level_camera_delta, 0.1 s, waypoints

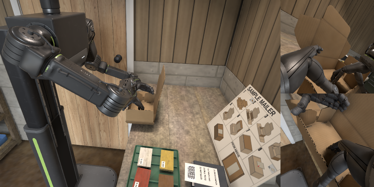R -39 589 858, -35 94 4, 88 31 36, 81, tips 13 -16 100, 17 93 103, 3 96 102, -10 96 98, -23 93 82. L 14 525 958, -16 25 -95, -96 18 21, 81, tips 13 31 89, 18 -110 90, 3 -111 91, -10 -111 88, -26 -106 68. Base. Camera 1440, 1 48 88, 100 -2 0

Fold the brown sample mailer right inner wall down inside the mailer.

R501506499500500503500t500500500i500503498m499515495l500501500 L500507499505499495500t500500499i500501501m500500501r500500500l499499499 B500500500
